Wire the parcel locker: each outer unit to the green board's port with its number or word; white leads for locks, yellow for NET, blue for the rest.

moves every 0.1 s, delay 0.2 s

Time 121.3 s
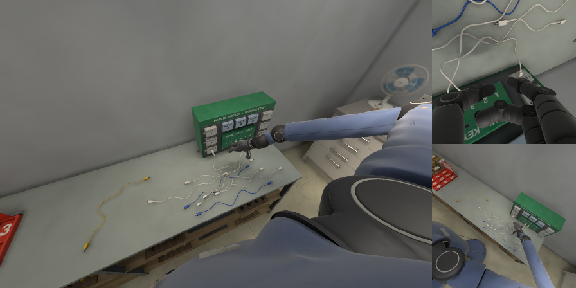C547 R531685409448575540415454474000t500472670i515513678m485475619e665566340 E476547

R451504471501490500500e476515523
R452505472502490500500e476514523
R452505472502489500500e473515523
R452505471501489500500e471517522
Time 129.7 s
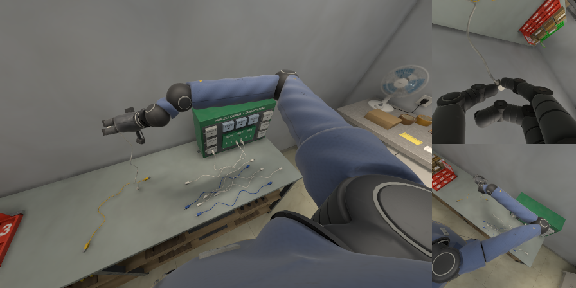C547 R401595361411539522460451423000t500477668i515503672m485475619e575565394 E476547

R541534511495508496500e542511489
R541533512495508496500e541511487
R541534511495508496500e540510486
R541533512495509496500e540508486
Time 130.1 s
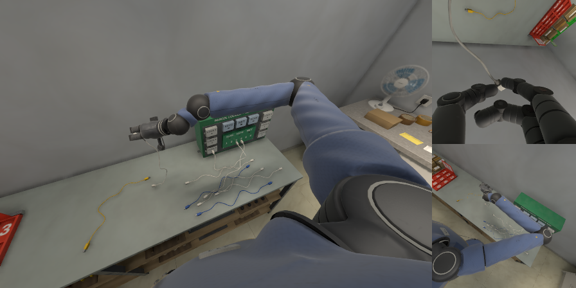C547 R421612368416546529447448433000t500477668i515503672m485475619e595571388 E476547

R542532511495509496500
R543531511495509496500
R544530510495510496500
R545529510495510496500e538501481
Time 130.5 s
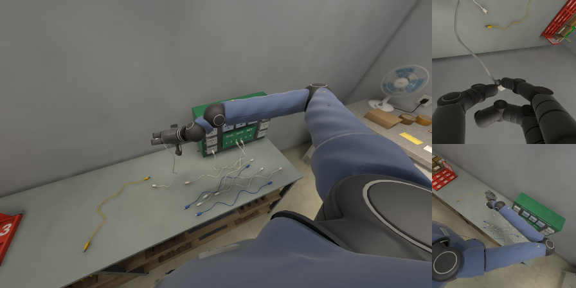C547 R439626373423553536437446444000t500477668i515503672m485475619e611575382 E476547

R546528510495510496500e538499480
R546526510496510496500e538499479
R547525509496510496500e538498478
R547524509496510496500
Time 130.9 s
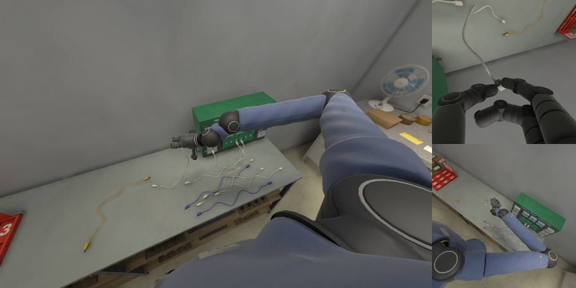C547 R456637378430559542428446457000t500477668i515503672m485475619e622576376 E476547

R548523509497511496500
R548522509497511496500
R548522509497511495500e531494478
R548523510497511495500e529493478
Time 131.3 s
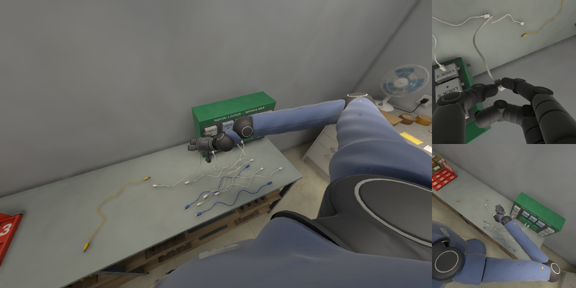C547 R477648383441564548420448471000t500477668i515503672m485475619e636576367 E476547

R546524512497512496500e525493479
R542526516497512496500
R534529521498511495500
R524532526498510496500
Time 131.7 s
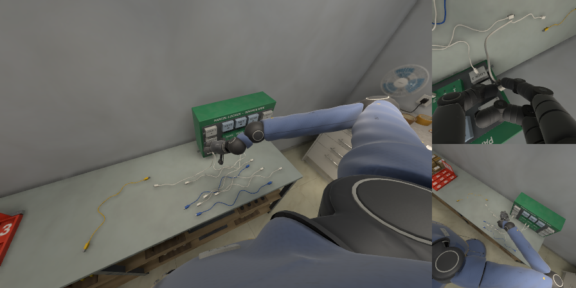C547 R500660389454570555413452489000t500477668i515503672m485475619e649573357 E476547

R511532531499509497500
R500530535499507498500
R491525535500504498500e481509515
R488517532500503499500
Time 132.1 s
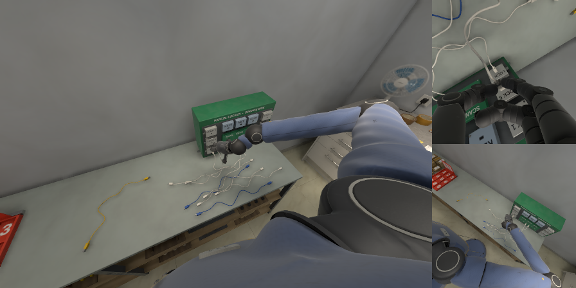C547 R506674403464573558410455501000t500477668i515503672m485475619e647578358 E476547

R489509523
R492504514
R496500506
hold
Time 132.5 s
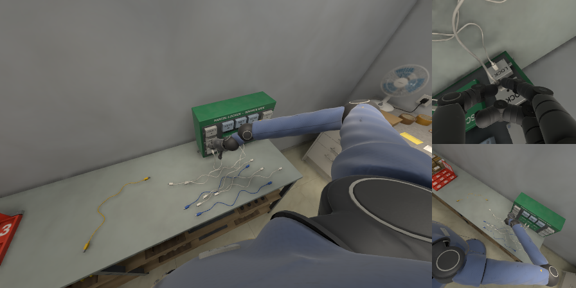C547 R502680414466574559410456504000t500477668i515503672m485475619e640580363 E476547

hold
hold
R497499502
R495500506500499500500
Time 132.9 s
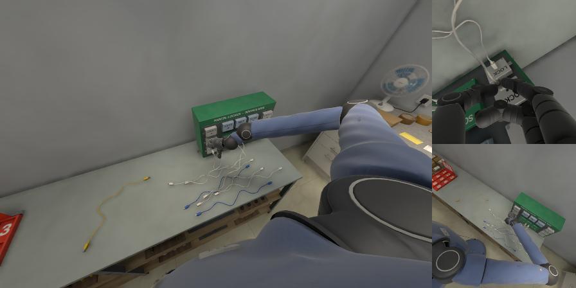C547 R502680414466574559410456504000t500477668i515503672m485475619e640580363 E476547

R493500508
R493499509500499500500
R494498508
R496498507
